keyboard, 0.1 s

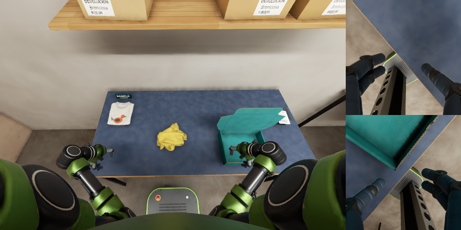R 362 804 216, 2 100 -5, 70 -5 -71, 60, tips 0 -39 146, 12 38 147, -12 38 147. L -371 806 204, -2 100 -4, 67 4 74, 59, tips 0 39 145, 12 -38 147, -12 -38 147. Base. Head -1 58. Camera 980, 0 85 53, 100 0 0

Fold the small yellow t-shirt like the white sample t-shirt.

-
